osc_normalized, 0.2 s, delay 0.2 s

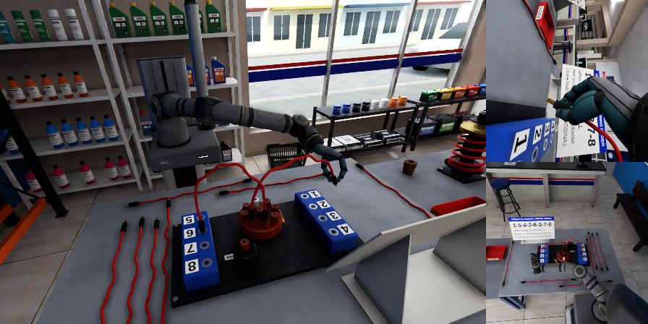R 521 492 121, 64 -23 -74, 57 79 24, 10, tips 13 28 104, 17 51 105, 4 50 105. Base. Camera 1049 84 531, -85 19 -48, 25 97 -5

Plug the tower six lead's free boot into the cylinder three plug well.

[0.088, -0.073, 0.012, -0.151, -0.105, 0.107, 1.00, 0.000, 0.000, 0.000, 0.000, 0.000, 0.000, 0.000, 0.000, 0.000, 0.000, 0.000, 0.000]
